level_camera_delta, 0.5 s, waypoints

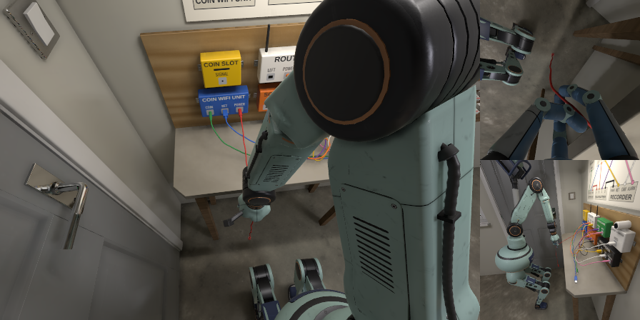R 39 685 235, -1 100 8, -12 -8 99, 12, tips 0 28 100, 6 3 145, -6 3 145. Base. Head -8 57. Camera 1396, 0 84 54, 100 0 0

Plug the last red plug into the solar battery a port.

R501512494500500500497t500500501i498500499m502500499 B500500500 E500500
